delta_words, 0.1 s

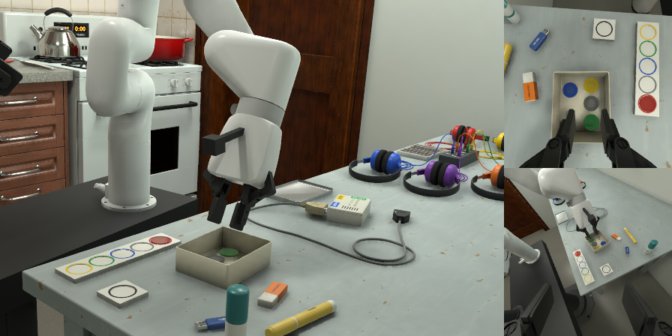R -289 77 678, 63 61 48, 46 21 -86, 89. L -18 301 855, -24 90 -36, -83 0 56, 35. Camera 1187, 2 26 97, 100 -6 0

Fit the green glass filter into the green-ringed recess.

L down 6
